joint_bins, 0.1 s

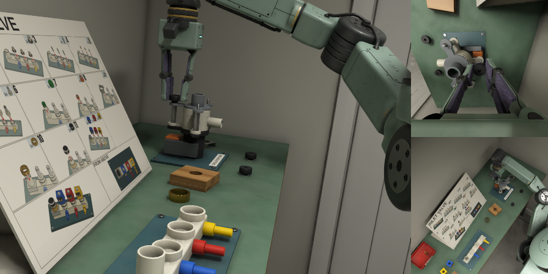R joints 78 112 -77 75 -71 107 -86, 672 -335 140, 0 0 -100, 100 -2 0, 24. Torso joints 562. Base. Camera 410 593 261, 19 -96 -21, -97 -22 10

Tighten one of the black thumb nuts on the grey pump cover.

129 131 125 128 132 125 169 44 128 128 128 128
